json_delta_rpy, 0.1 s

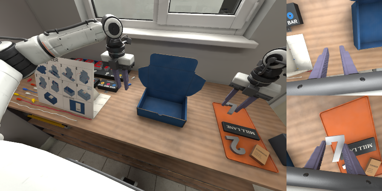R 578 -291 886, 9 -4 -100, -43 -90 0, 46. L 488 250 942, 0 0 -100, 0 -100 0, 30. Base. Camera 147 25 1275, 67 22 -71, 32 -95 0

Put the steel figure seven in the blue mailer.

{"right": {"position": {"x": -11.7, "y": 20.2, "z": 4.0}, "grip": 0.32}}
